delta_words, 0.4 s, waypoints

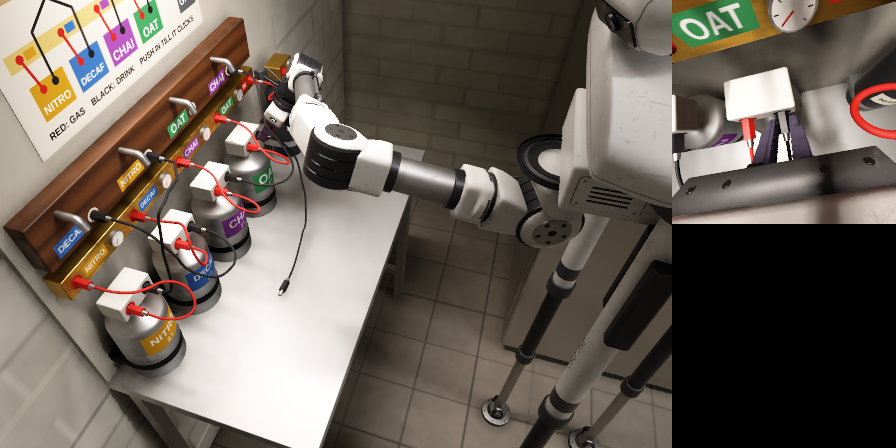R -205 752 1028, -52 84 17, 32 1 95, 17. Base. Camera 987, -3 73 69, 100 4 0

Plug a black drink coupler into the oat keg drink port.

R right 3 near 1 tipaway 0 open 13 B500500500
